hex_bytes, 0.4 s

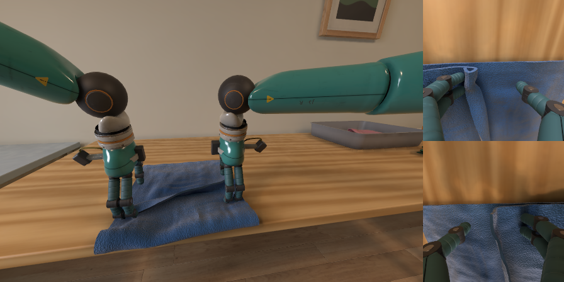R 42 229 355, -3 97 24, 15 24 -96, 79, tips 0 -46 146, 12 51 145, -12 50 145. L -186 230 309, -3 97 23, -14 -23 96, 81, tips 0 45 145, 12 -52 144, -12 -53 144. Base. Head -9 17. Camera 261, 0 30 95, 100 0 0

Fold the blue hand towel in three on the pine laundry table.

7FF7BB8018008008005C68008008008007CF8138007D18107FA8477FA8008008005C280080080080083E824800850825800800800800800
